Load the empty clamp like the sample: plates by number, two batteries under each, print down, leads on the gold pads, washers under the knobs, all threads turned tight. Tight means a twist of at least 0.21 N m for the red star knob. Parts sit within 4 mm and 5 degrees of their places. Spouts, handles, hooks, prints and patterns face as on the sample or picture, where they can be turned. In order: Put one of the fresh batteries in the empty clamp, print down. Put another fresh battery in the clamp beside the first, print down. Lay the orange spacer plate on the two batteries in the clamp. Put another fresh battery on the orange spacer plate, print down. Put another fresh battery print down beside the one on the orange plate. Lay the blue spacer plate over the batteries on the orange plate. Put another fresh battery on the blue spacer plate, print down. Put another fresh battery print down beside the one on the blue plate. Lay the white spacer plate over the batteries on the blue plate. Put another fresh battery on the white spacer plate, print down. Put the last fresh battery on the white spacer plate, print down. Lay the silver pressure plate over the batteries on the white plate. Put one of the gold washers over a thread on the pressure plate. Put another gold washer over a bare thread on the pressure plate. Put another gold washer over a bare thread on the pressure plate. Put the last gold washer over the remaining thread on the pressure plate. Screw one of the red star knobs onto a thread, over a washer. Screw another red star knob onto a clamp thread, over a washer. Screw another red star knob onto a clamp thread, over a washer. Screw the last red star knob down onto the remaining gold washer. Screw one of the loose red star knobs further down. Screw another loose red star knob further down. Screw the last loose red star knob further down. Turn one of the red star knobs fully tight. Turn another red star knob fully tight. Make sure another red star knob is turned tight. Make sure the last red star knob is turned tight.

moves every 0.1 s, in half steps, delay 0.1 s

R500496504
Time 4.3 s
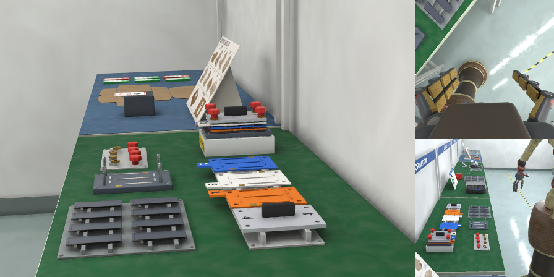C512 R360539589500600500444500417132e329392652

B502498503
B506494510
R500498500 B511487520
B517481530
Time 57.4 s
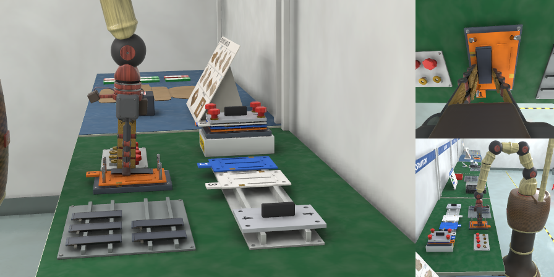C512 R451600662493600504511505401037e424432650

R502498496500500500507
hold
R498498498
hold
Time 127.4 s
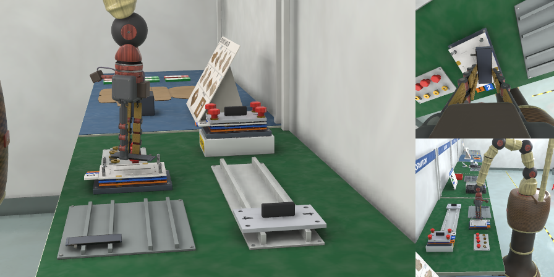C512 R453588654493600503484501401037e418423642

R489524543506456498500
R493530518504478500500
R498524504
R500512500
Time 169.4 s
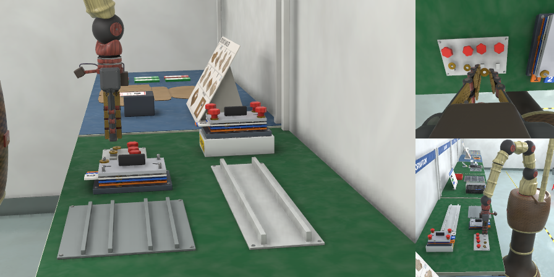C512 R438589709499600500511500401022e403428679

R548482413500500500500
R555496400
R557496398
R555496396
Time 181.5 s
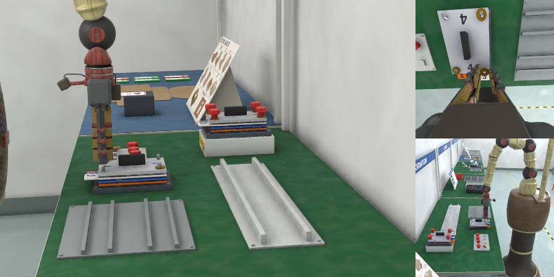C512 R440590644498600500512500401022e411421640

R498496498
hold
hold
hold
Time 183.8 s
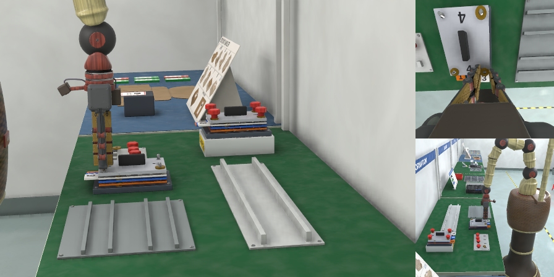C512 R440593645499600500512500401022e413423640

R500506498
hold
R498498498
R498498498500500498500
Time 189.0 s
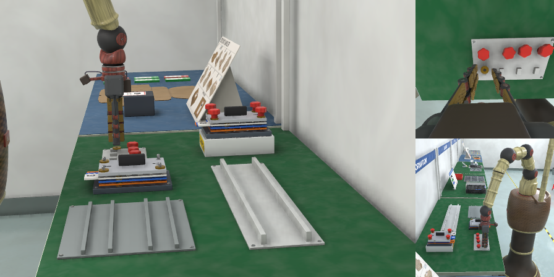C512 R436600737499600500515500401037e402440696

R502522498
R498514496500496500500
R498506498
hold
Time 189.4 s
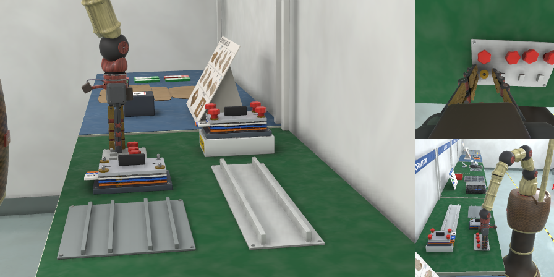C512 R437605737499600499520500402037e404445698

hold
R498498498500500500478
Re495514492
hold
hold
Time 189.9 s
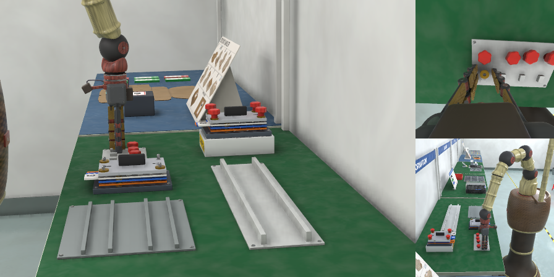C512 R437605737499600499520500402037e404445698

hold
hold
hold
hold
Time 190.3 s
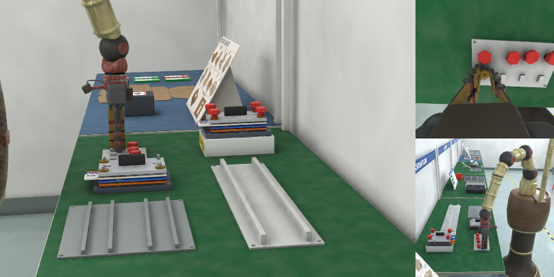C512 R437605737499600499520500402022e403446697

hold
R498496498500500498490
hold
hold
hold
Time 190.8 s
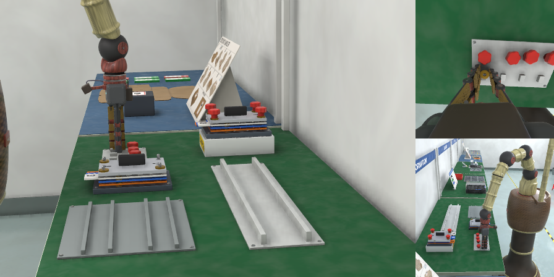C512 R437605737499600499520500402022e403445697

hold
hold
R498488498
R498474498
R498446498e491472487
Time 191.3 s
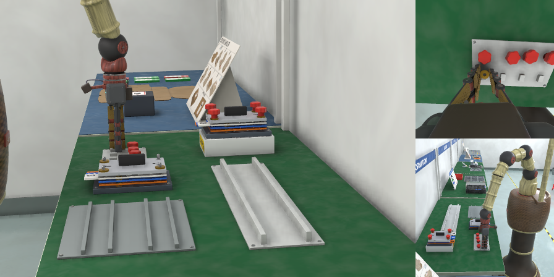C512 R437604737499600499520500402021e403445697

R500424494e485456479
R505416482
R513424465
R525452436500502502500
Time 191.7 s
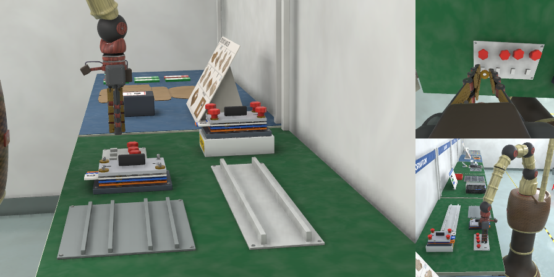C512 R438590735500600500521500402021e400435692

R536474414
R541492397500504502500
R544494391498504500500
R544496389498504498500
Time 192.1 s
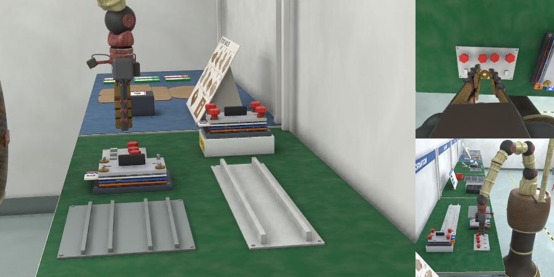C512 R445586718498600501518501402021e403428682

R542496389498504498500
R542498389498504500500
R544496389498504500500
R546496389498506498500
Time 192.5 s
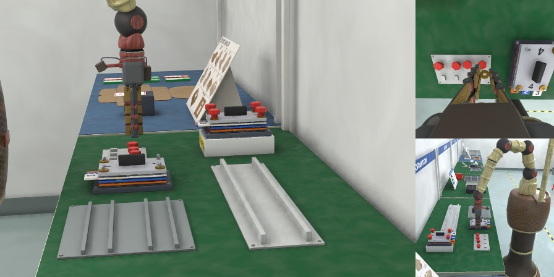C512 R455586695498600501516501401021e409426669

R544496389
R544498389498504498500
R544500393
R539510406
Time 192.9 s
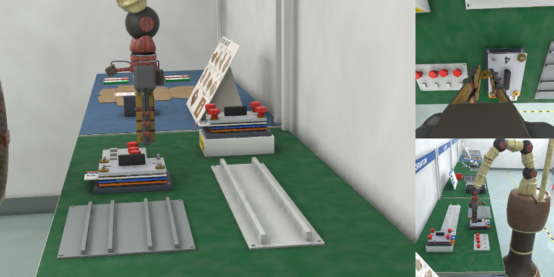C512 R464586672499600501512501401021e415426656

R529522426
R517528453
R508526476498502500507
R502516494
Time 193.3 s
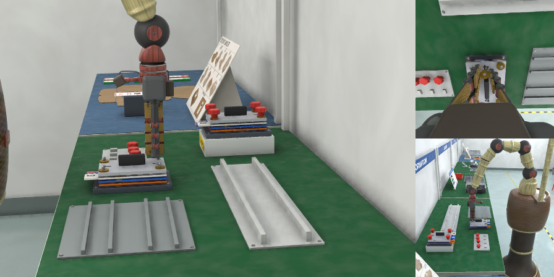C512 R470591659499600500512500401021e421429647

R498510498
R498506498
R498506498
R500506498
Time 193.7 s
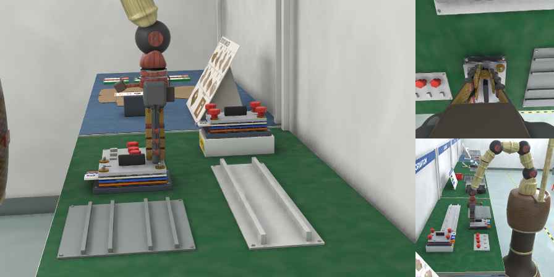C512 R470594659499600500512500401022e422432648

R500504498500500498510
R498500498500500498508
hold
hold
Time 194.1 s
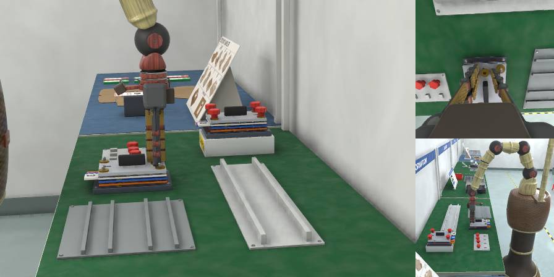C512 R470595659500600500511500401032e423433648

hold
hold
R498498498
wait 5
R496498496
R494498496500500500490
R494498496500500500484
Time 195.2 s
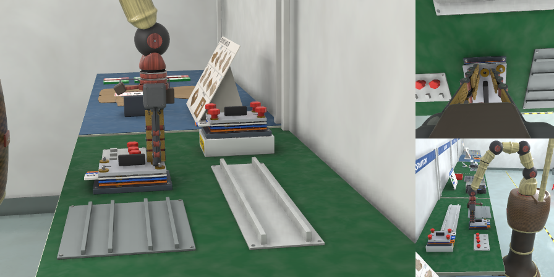C512 R470595659500600500512500401030e423433648

hold
hold
hold
hold
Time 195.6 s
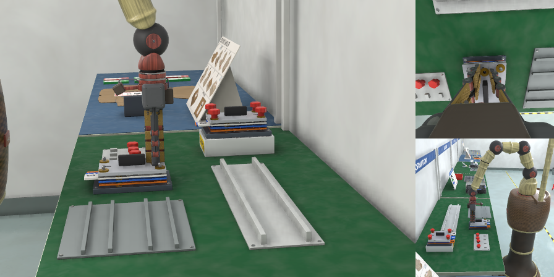C512 R469595659500600500512500401022e423433648

hold
hold
R500498498500500500490
hold
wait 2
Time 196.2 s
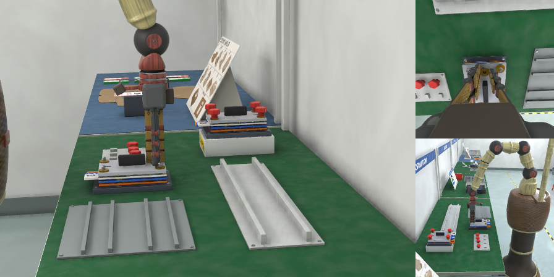C512 R470595659499600500512500401022e423433648

hold
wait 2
R498488498
R498476498
R498458498
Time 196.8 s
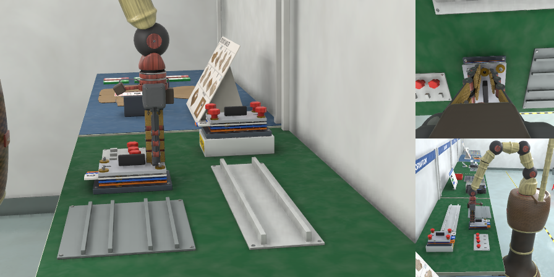C512 R470594659499600500512500401021e422432647

R498450502
R501460516
R502482530
R501504544
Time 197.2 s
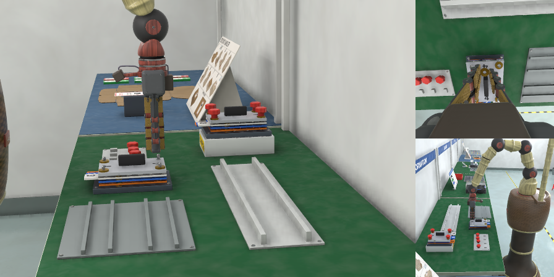C512 R470586660500600500511500401021e419426647

R503516548
R502520534
R501516514
R496508502502500500500
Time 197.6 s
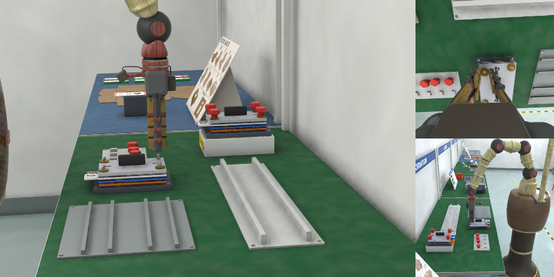C512 R471589669499600499512499401021e420430653

R498498498
hold
hold
hold
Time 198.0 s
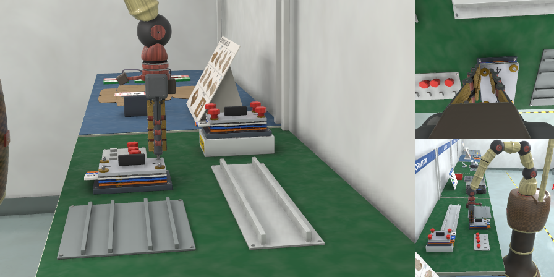C512 R470590669499600500511500401021e421431653

hold
hold
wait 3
R498500498
R498504498
